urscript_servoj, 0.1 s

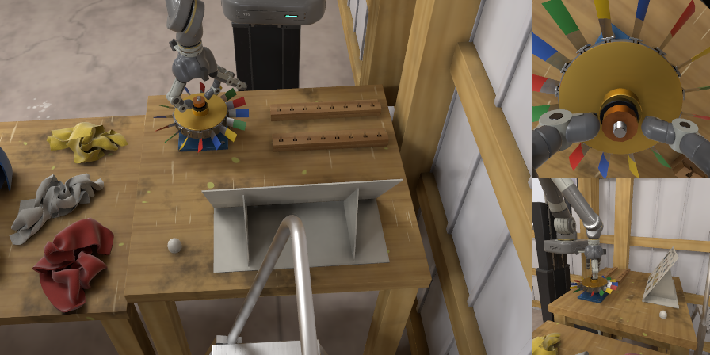R joints 76 33 58 136 -62 43 -119, 398 -144 122, 0 0 -100, -64 77 0, 38, tips 0 -32 158, 30 122 159, 0 29 160, -30 124 157. Torso joints 860. Base. Camera 1544 160 1217, -63 -7 -77, -8 100 -3
servoj([1.3212, 0.5816, 1.0169, 2.3660, -1.0777, 0.7477, -2.0709])
rq_move(192)
set_thumb([0.000, -0.032, 0.158])
set_index([0.030, 0.122, 0.159])
set_middle([0.000, 0.029, 0.160])
set_ring([-0.030, 0.124, 0.157])
set_torso([0.860])
set_base([0.000, 0.000, 0.0000])

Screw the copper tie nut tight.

servoj([1.3846, 0.6526, 1.0973, 2.3637, -1.1906, 0.8225, -2.4503])
set_index([0.030, 0.126, 0.156])
set_ring([-0.030, 0.125, 0.157])
set_base([0.000, 0.000, 0.0002])
